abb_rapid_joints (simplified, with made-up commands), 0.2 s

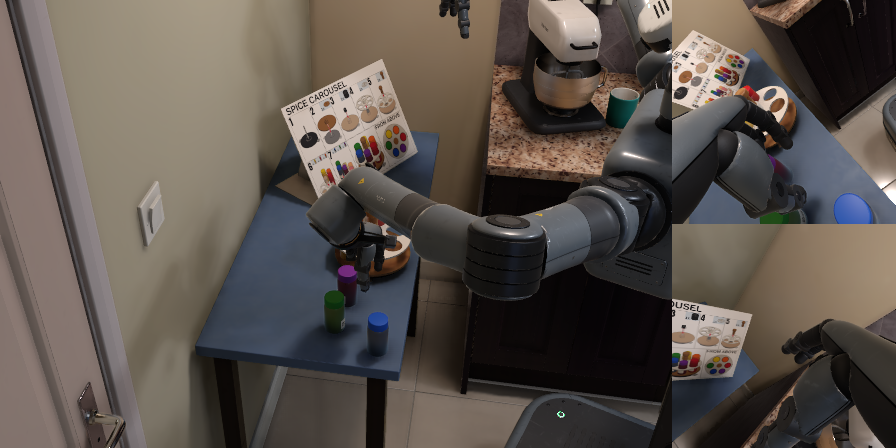R joints 114 74 -75 92 -99 112 -97, 532 -220 422, 0 0 -100, 64 -77 0, 96, tips 17 -13 122, 29 106 123, 6 107 125, -18 107 121. L joints 93 100 -99 120 136 -52 -56, 462 265 133, -7 -2 -100, -25 97 0, 26, tips 17 -17 124, 26 -76 125, 6 -44 74, -13 -40 67. Torso joints 492. Camera -72 1255 1059, 42 -69 -59, -86 -51 -1
T_ROB_R: MoveAbsJ [114.1,74.5,-75.3,92.0,-99.1,111.9,-97.3], v10, fine, tool0;
T_ROB_R: g_MoveTo 96.0;
T_ROB_R: Set_thumb [16.8,-12.7,121.9];
T_ROB_R: Set_index [29.1,106.0,123.5];
T_ROB_R: Set_middle [5.6,107.0,124.6];
T_ROB_R: Set_ring [-18.0,106.8,121.1];
T_ROB_L: MoveAbsJ [92.7,100.0,-98.9,119.5,135.6,-52.2,-55.8], v10, fine, tool0;
T_ROB_L: g_MoveTo 26.2;
T_ROB_L: Set_thumb [16.5,-17.2,123.6];
T_ROB_L: Set_index [26.2,-75.8,125.1];
T_ROB_L: Set_middle [5.6,-44.0,74.5];
T_ROB_L: Set_ring [-13.1,-40.1,66.6];
Set_torso [491.8];

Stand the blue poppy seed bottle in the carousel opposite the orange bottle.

T_ROB_L: MoveAbsJ [91.5,107.9,-100.0,124.8,132.0,-47.5,-43.4], v200, fine, tool0;
T_ROB_L: g_MoveTo 26.1;
T_ROB_L: Set_thumb [16.5,-17.4,123.6];
T_ROB_L: Set_index [26.7,-76.1,125.1];
T_ROB_L: Set_middle [5.6,-44.2,73.7];
T_ROB_L: Set_ring [-13.1,-40.1,66.7];
